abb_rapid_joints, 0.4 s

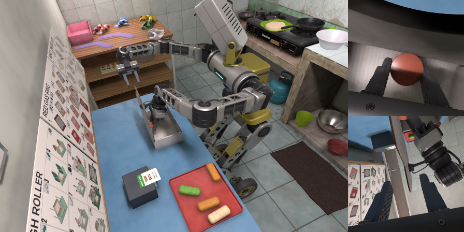R joints 91 51 -77 74 151 -73 111, 520 -152 238, 0 94 -35, -100 0 0, 43. L joints 102 14 -103 95 -101 76 -97, 491 1 59, 37 0 -93, 0 -100 0, 44. Torso joints 310. Base. Camera 598 783 832, -20 -70 -68, -93 36 -9
T_ROB_R: MoveAbsJ [90.6,50.7,-77.5,74.2,150.9,-73.5,110.8], vmax, fine, tool0;
T_ROB_R: g_MoveTo 42.6;
T_ROB_L: MoveAbsJ [102.3,13.9,-102.7,94.7,-100.6,76.2,-97.2], vmax, fine, tool0;
T_ROB_L: g_MoveTo 43.9;
Set_torso [309.5];
Set_base [0.0,0.0,0.0];

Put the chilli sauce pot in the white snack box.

T_ROB_R: MoveAbsJ [90.5,50.7,-77.5,74.3,150.9,-73.5,110.8], vmax, fine, tool0;
T_ROB_L: MoveAbsJ [98.8,13.6,-105.3,94.8,-104.8,73.2,-95.1], vmax, fine, tool0;
T_ROB_L: g_MoveTo 41.0;
